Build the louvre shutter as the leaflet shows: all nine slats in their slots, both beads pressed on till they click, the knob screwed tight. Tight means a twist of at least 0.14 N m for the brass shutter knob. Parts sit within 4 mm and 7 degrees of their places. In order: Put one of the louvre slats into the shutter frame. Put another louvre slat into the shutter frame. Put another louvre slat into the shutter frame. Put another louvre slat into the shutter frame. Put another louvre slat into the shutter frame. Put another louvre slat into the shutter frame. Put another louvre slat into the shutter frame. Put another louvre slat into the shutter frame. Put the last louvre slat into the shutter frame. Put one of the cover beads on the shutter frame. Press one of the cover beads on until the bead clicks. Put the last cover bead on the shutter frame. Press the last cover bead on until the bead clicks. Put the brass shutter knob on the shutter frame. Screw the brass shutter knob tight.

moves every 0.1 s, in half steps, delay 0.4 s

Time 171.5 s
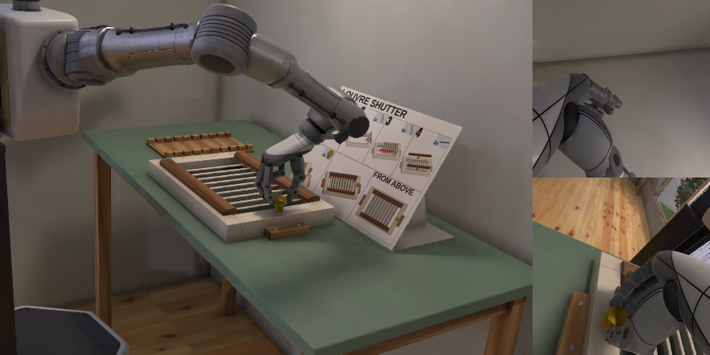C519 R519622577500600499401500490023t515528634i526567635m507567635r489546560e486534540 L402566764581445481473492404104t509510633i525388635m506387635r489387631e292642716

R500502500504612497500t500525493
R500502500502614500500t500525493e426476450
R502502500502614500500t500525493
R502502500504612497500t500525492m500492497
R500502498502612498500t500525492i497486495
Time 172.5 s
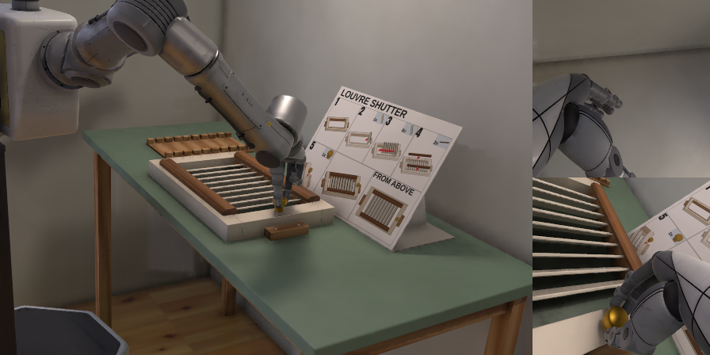C519 R520622578499600499533501594023t515528634i526566635m507567635r489546560e456524518 L401566764581444482473492404104t509510633i525388635m506387635r489387631e292642716

Rt500513497i499493498m500496499
R500502500500498500500t500499500i500499500m501500500
R500502500500494500500i500501500
R498502498500492500500m500501500
R498500498500482500500t500500499i500501500m500501500
R498500498500466500500i500501500m500502500
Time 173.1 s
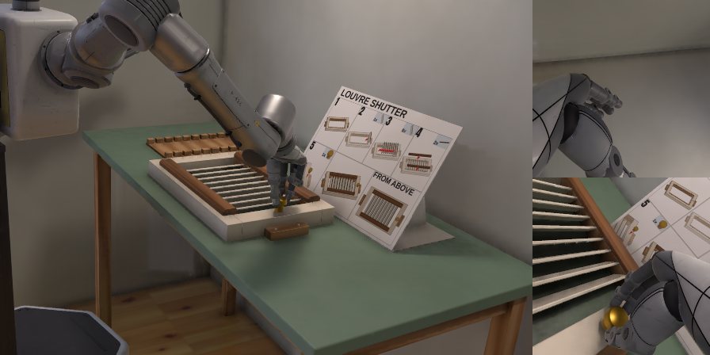C519 R520622578500600500543500590023t515528634i526567635m507567635r489546560e453522517 L402566764581444482473492404104t509510633i525388635m506387635r489387631e293642716

R498500500500442500500t499496500i500505500m500506500r500500501
R496498501500414500500i499508500m500509500r500498505
R496498501500396500500t500498501m499507500r500499506
R498498500500388500500t500502500i499503500m499502500r500499506
R498498500498386500500r500499506
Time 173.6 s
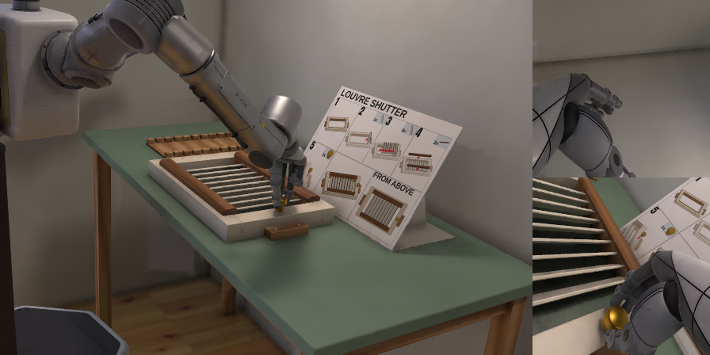C519 R520623578500600500530500595028t514525634i526569635m507569635r489546560e455523517 L402566764581445482473492404104t509510633i525388635m506387635r489387631e293642716

R496498501498388500500t500503500i500499500r500499505
R496498499498388500500
R498496498496388501500
R498496498496386501500e554514554
R498496500496386501500
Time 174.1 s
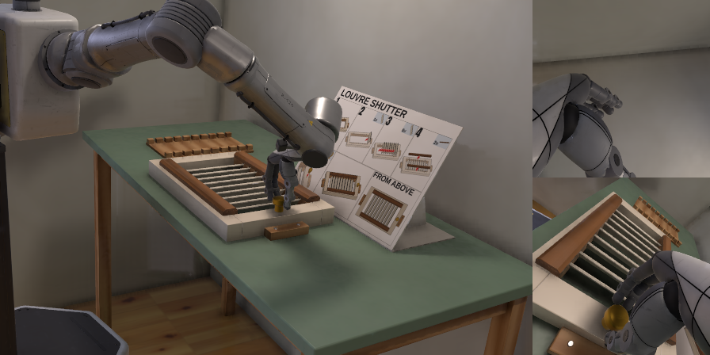C519 R520623578501600501443500582036t514524634i525576635m507576635r489544568e471530526 L402566764581445482473492404104t509510633i525388635m506387635r489387631e293642716

R498496500496388501500
R498498498496388499500
R500498500498388498500
R500496500498388498500
R498496500498388498500
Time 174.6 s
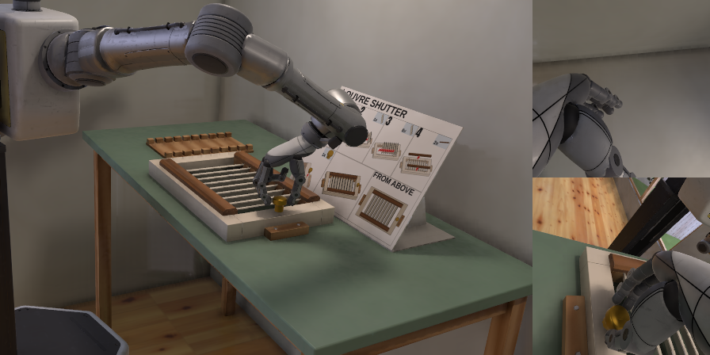C519 R519623577501600501400501494034t514525634i525576635m506576635r489544571e485534538 L402566764581445482473492404104t509510633i525388635m506387635r489387631e293642716

R498496500498386498500
R500496500498386498500
R500498502498388498500
R500498500500388498500
R498496500500386498500
